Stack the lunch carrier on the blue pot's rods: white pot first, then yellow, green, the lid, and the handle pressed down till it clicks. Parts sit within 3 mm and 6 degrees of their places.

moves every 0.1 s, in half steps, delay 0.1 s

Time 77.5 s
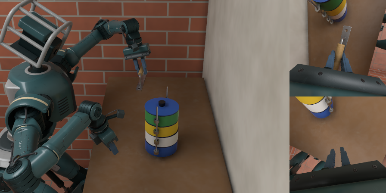C530 R469721526531593521556500417018e409688455 L496691627523595480404526514019e449665699

L534454404500508498500e548460409
L534456406500508498500e540466410
L534458406498508498500e534468406
L534460404498506498500
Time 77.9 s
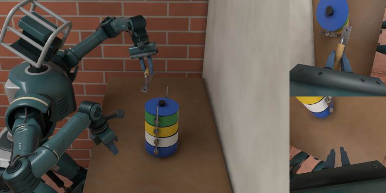C530 R469721525531593521556500417018e409688455 L503680604521595479405526520019e460655675

L535464400500506498500
L535470400500508500500
L535482402500508500500
L531496411500506498500
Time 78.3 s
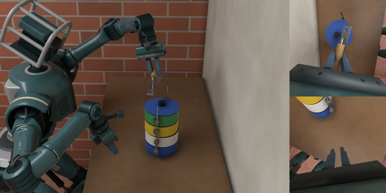C530 R469721525531593521556500417018e409688455 L510674586520595478406526524019e464651657

L524506437500504498500
L515512464
L508510485498502498500
L503504494
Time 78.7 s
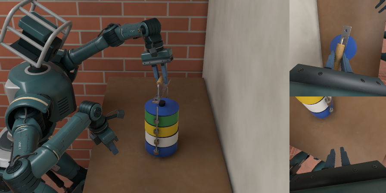C530 R469721525531593521557500418018e409688455 L515674572520595477407526527019e465652641

L502500498
hold
hold
hold
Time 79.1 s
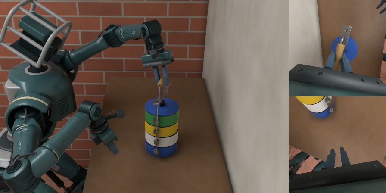C530 R469721525531593521557500418018e409688455 L515675571520595476408527527019e465652640

hold
L500510500502500502500
L500520500501500504500
L500526500
L500526500
L500528500
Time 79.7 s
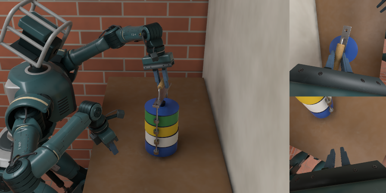C530 R469721525531593521557500418018e409688455 L515679571519596477407525528019e466654641

L500530500
L500530500
L500526500
L500522500
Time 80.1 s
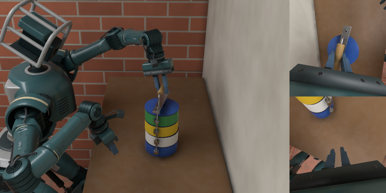C530 R469721526531593521557500418018e409688455 L515685571519595477407525527019e468656644

L498528500
L498530500
L498528498
hold
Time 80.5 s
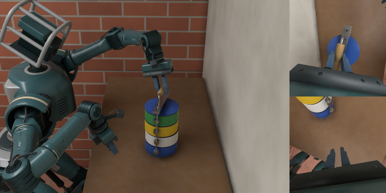C530 R469720526531593521557500418018e409688455 L515685571521595476408527527019e468657645

hold
L498516498
L498506498
L498498498
L498494498
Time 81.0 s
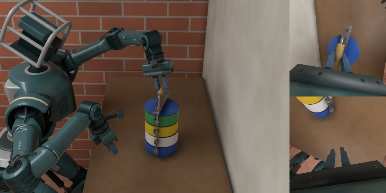C530 R469721526531593521557500418018e409688455 L515685571520595476407526527019e468657644

hold
hold
L498494500
hold
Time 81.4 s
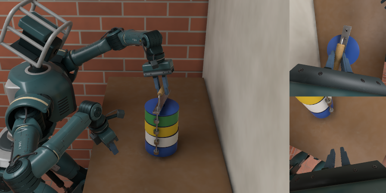C530 R469721526531593521557500418018e409688455 L515685571519596477407525527019e467656643

hold
L498496500
L500500500500500500521
hold
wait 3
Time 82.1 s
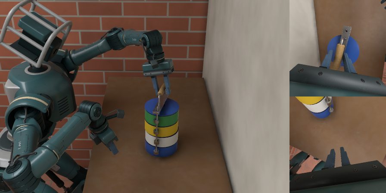C530 R469721525531593521557500418018e409688455 L515685571519595477407525527038e467656643

hold
L500500500
L500490500
L498474500
L498448500
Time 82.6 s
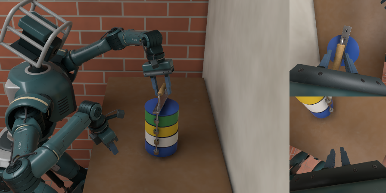C530 R469721526531593521557500418018e409688455 L516684571519596477407525527040e467656643

L496426501
L480416501501500496500
L461420505499498490500
L436440508498500484500
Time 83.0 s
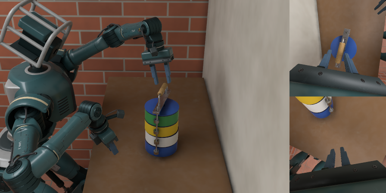C530 R469721525531593521557500417018e409688455 L513669571521595477408527528040e462648640

L418460512498500482500e473462567
L414476511497500479500e471466567
L422480510496500481500
L445486507498500488500
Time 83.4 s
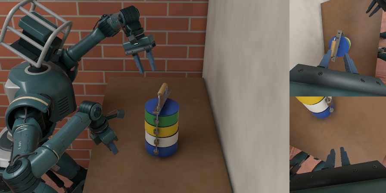C530 R469721526531593521557500418018e409688455 L498661573532591476412538527040e458642650

L463490503499500494500
L484498502
hold
hold
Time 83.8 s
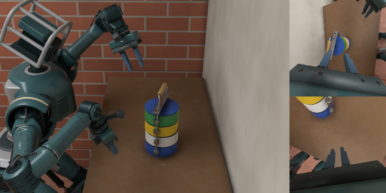C530 R469721525531593521557500418018e409688455 L489658574539589475414545526040e455639655

hold
hold
hold
hold
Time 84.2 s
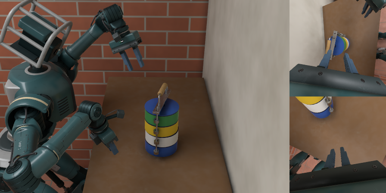C530 R469721525531593521557500418018e409688455 L490659574538589475414544526040e455640655

hold
hold
hold
hold
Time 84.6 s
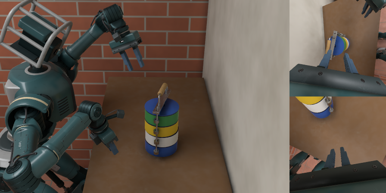C530 R469721526531593521557500418018e409688455 L490659574538589475414544526040e455640655

hold
hold
hold
hold
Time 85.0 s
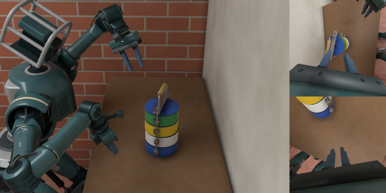C530 R469721526531593521557500418018e409688455 L490659574538589475414544526040e455640655

done
